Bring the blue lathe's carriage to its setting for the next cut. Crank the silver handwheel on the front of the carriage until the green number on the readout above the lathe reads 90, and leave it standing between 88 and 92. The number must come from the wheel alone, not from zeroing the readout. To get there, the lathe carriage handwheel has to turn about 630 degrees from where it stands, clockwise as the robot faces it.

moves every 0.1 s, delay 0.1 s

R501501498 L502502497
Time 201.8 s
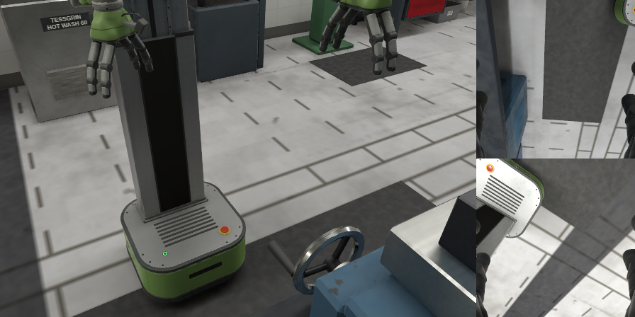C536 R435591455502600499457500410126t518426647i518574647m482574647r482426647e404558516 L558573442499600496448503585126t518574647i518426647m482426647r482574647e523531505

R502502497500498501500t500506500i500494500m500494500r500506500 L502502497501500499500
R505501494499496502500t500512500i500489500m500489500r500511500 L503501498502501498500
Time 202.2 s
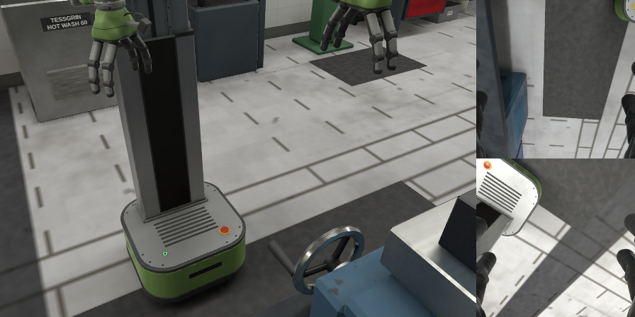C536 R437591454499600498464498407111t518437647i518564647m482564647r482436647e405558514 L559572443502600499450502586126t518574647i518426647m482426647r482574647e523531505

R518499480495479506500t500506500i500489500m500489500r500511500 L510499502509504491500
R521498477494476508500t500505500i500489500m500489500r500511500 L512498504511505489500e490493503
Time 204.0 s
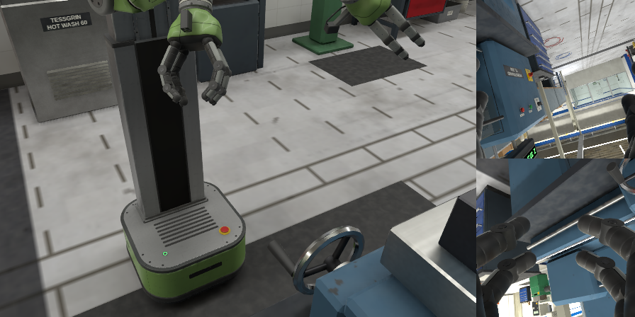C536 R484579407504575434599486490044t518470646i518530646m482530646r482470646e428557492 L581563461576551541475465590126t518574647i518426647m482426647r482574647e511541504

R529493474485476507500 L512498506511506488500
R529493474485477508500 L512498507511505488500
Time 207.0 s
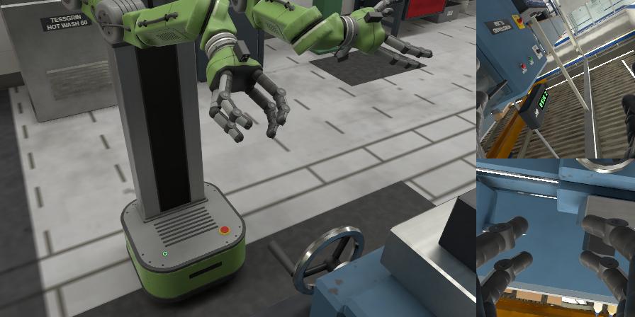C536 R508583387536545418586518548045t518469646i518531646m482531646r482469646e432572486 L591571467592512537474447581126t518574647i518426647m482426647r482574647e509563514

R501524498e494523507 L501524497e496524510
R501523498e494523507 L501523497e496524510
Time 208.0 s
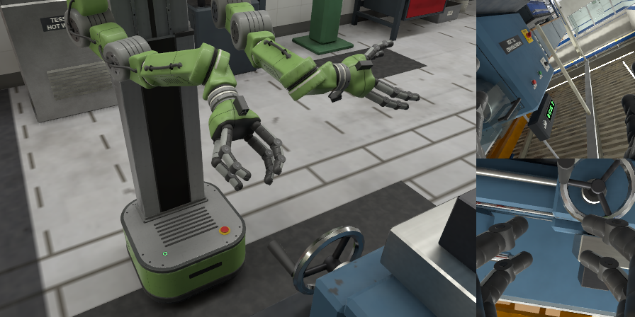C536 R508609386536545418586518548045t518469646i518531646m482531646r482469646e432599487 L591597467592512537474447581126t518574647i518426647m482426647r482574647e509590514

R501522499e494522507 L501522498e496522509
R501522498e495522507 L500522497e496522509
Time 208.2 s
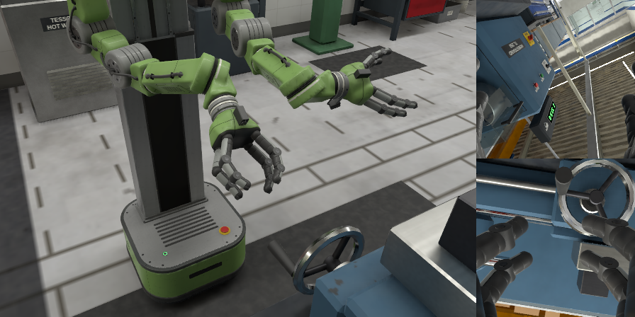C536 R508612386536545418586518548045t518469646i518531646m482531646r482469646e432601487 L591601467592512537474447581126t518574647i518426647m482426647r482574647e509592514

R501523498e495522506 L500523497e496523509
R501523498e495522507 L501524498e496523509
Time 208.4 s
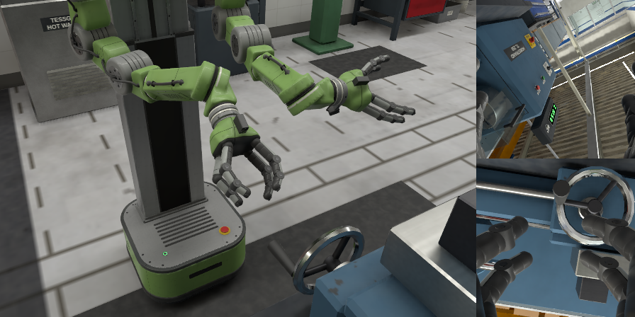C536 R508616387536545418586518548045t518469646i518531646m482531646r482469646e432606487 L591605467592512537474447581126t518574647i518426647m482426647r482574647e509597514

R501523499e495522507 L501523498e496522510
R501523499e495522507 L501522498e496521509
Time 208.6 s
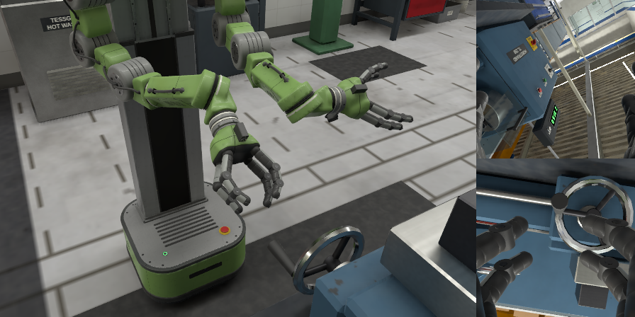C536 R508621386536545418586518548045t518469646i518531646m482531646r482469646e432610487 L591610467592512537474447581126t518574647i518426647m482426647r482574647e509601514

R501523499e495521506 L501522498e496522509
R501522498e495521506 L501522498e496522509
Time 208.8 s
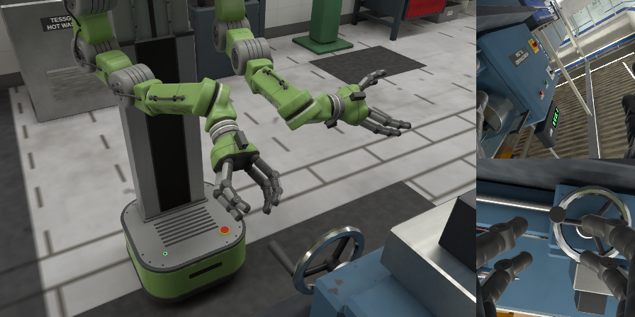C536 R508626387536545418586518548045t518469646i518531646m482531646r482469646e432615487 L591614467592512537474447581126t518574647i518426647m482426647r482574647e509606514

R501518498e495520506 L501519497e496520509
R501514498e496517505 L501515497e496517509
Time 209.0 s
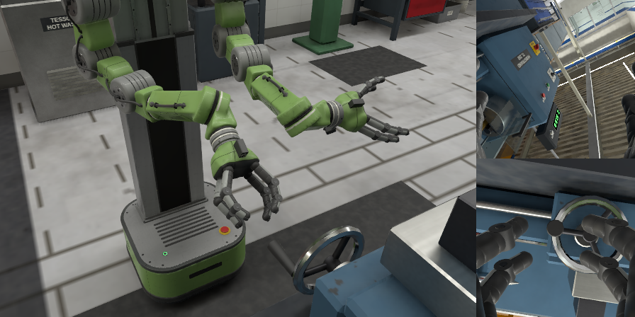C536 R508631387536545418586518548045t518469646i518531646m482531646r482469646e432621487 L591619467592512537474447581126t518574647i518426647m482426647r482574647e509612514

R501509498e495511506 L501509498e496511509
hold
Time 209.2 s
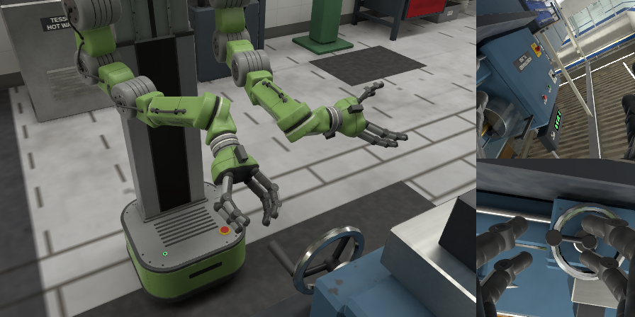C536 R508633386536545418586518548045t518469646i518531646m482531646r482469646e432623487 L591621467592512537474447581126t518574647i518426647m482426647r482574647e509614514

R501503499
hold
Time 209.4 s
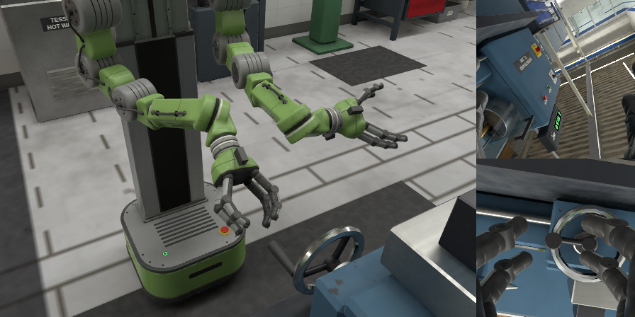C536 R508633386536545418586518548045t518469646i518531646m482531646r482469646e432624487 L591622467592512537474447581126t518574647i518426647m482426647r482574647e509615514

hold
hold
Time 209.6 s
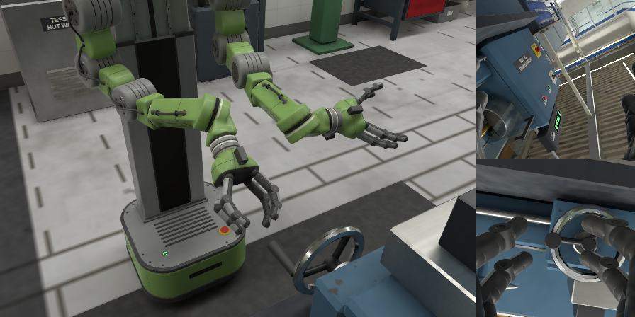C536 R508633387536545418586518548045t518469646i518531646m482531646r482469646e432624487 L591622467592512537474447581126t518574647i518426647m482426647r482574647e509615514

R503502492t500503500i500497500m500497500r500503500 L505503500
R506501484t500504500i500495500m500495500r500505500 L511503504
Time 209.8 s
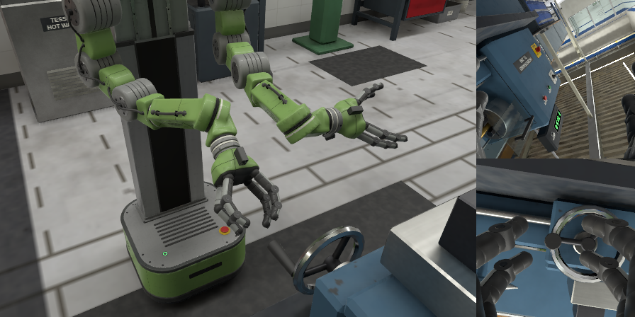C536 R508634386536545418586518548045t518469646i518531646m482531646r482469646e433624486 L591622467592512537474447581126t518574647i518426647m482426647r482574647e509615514

R511501476t500504500 L521503509
R514502471t500504500i500496500m500495500r500504500 L529503513
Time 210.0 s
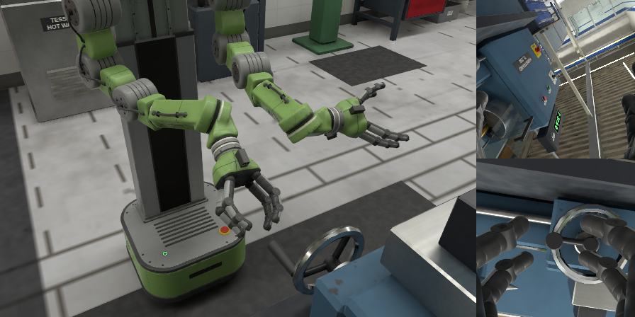C536 R510633382536545418586518548039t518472646i518528646m482528646r482472646e436622482 L594622469592512537474447581126t518574647i518426647m482426647r482574647e510615515

R515502470t500504500i500496500m500496500r500504500 L533503515
R515502471t500504499i500494499m500494499r500506499 L533502516
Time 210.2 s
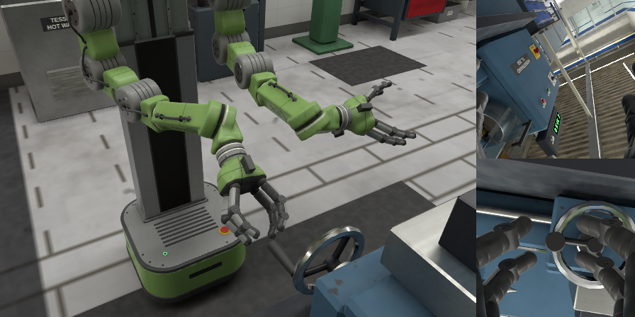C536 R512633377536545418586518548036t518474646i518526646m482526646r482474646e437621480 L599622472592512537474447581126t518574647i518426647m482426647r482574647e512616516

R514502475t500513496i500480494m500481494r500520494 L531502515
R511502480t500502500i500497500m500497500r500503500 L526502512
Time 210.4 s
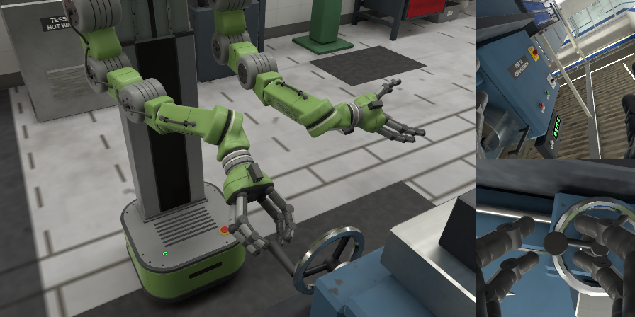C536 R516633370536545418586518548029t518477646i518522646m482522646r482478646e443617473 L608622477592512537474447581126t518574647i518426647m482426647r482574647e515617519

R507503485t500509498i500488496m500488496r500512496e501499499 L519501508e502499512
R505503490t500494502i500510503m500510503r500490503 L511501504
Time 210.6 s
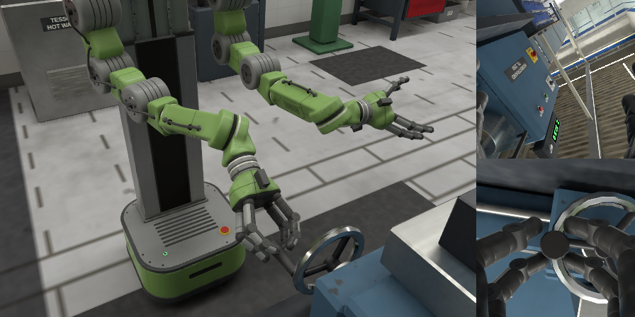C536 R518633367536545418586518548016t518482645i518514644m482515644r482486644e444616470 L613622479592512537474447581126t518574647i518426647m482426647r482574647e517617520

R503502495 L505502501
Rt500493502m500510503
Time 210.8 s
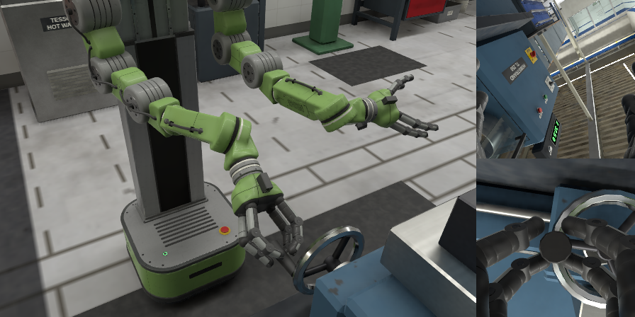C536 R519633365536545418586518548013t518484644i518513644m482513644r482487644e445616470 L614622480592512537474447581126t518574647i518426647m482426647r482574647e517616520

hold
hold
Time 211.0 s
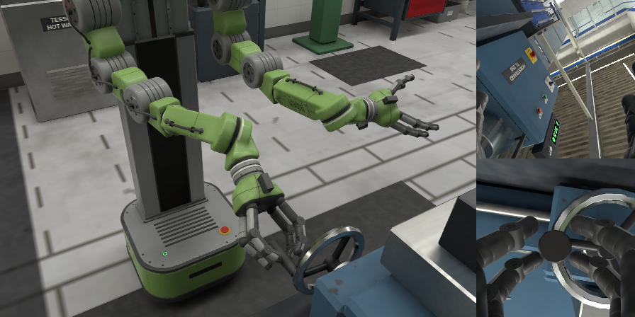C536 R519633365536545418586518548028t518478646i518522646m482522646r482478646e445616470 L615622481592512537474447581126t518574647i518426647m482426647r482574647e517616520

Rt500509500i500491500m500491500r500509500
Rt500513500i500491501m500491501r500509501
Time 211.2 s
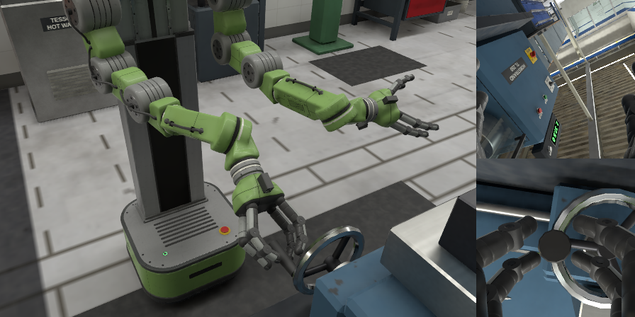C536 R519633365536545418586518548029t518477646i518523646m482522646r482477646e445616470 L615622481592512537474447581126t518574647i518426647m482426647r482574647e517616520

Ri500491501m500490501r500509501
Ri500492500m500493500r500508500
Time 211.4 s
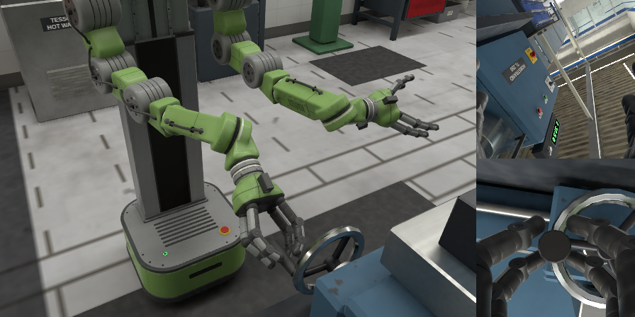C536 R519633365536545418586518548013t518487646i518516647m482516647r482484647e445616470 L615622481592512537474447581126t518574647i518426647m482426647r482574647e517616520

Rm500495499
hold
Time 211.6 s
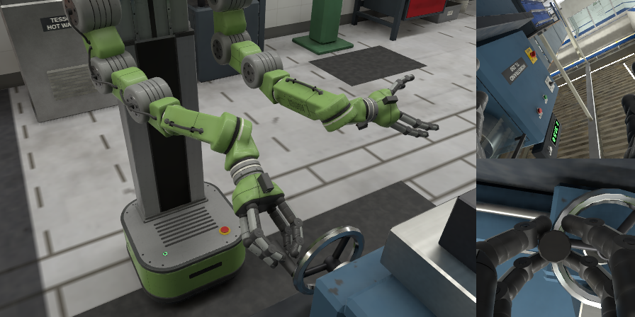C536 R519633365536545418586518548005t518490646i518511647m482511647r482489647e445616470 L615622481592512537474447581126t518574647i518426647m482426647r482574647e517616520

hold
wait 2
R501505498
